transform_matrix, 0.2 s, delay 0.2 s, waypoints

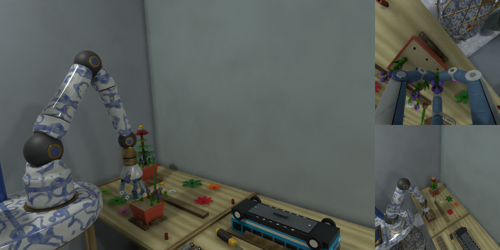R 382 26 106, 1 -1 -100, -28 96 -1, 6, tips 0 -12 132, 10 6 133, -9 5 133. Base. Camera -190 -902 599, 69 70 -18, 70 -71 -6
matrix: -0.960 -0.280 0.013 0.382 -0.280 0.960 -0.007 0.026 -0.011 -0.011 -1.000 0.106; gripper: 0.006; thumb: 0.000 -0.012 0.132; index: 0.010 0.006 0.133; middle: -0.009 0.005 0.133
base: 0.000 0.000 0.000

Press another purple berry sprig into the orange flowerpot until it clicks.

matrix: -0.960 -0.281 0.013 0.382 -0.281 0.960 -0.008 0.027 -0.010 -0.011 -1.000 0.101; gripper: 0.000; thumb: 0.000 -0.010 0.131; index: 0.006 0.004 0.130; middle: -0.005 0.003 0.130
